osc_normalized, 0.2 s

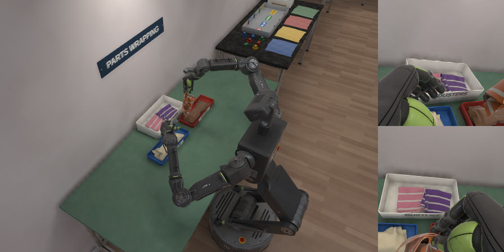R 540 -67 349, -5 35 -93, 91 -37 -19, 0, tips 13 39 125, 21 53 126, 4 51 126, -13 46 122, -28 49 109. L 515 113 237, 0 -85 -53, -100 0 0, 57, tips 15 -11 125, 21 -83 125, 4 -83 125, -13 -83 122, -27 -85 109. Base. Camera -171 995 1407, 38 -57 -73, -84 -54 -1

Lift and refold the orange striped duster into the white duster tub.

[-0.006, 0.001, -0.002, -0.062, 0.000, -0.084, 1.00, 0.000, 0.000, 0.000, 0.000, 0.000, 0.000, 0.000, 0.000, 0.000, 0.000, 0.000, 0.000, 0.000, 0.000, 0.000, -0.010, -0.016, -0.011, -0.026, -0.004, 0.001, -0.19, 0.000, 0.000, 0.000, 0.000, 0.000, 0.000, 0.000, 0.000, 0.000, 0.000, 0.000, 0.000, 0.000, 0.000, 0.000, 0.000, 0.000, 0.000]
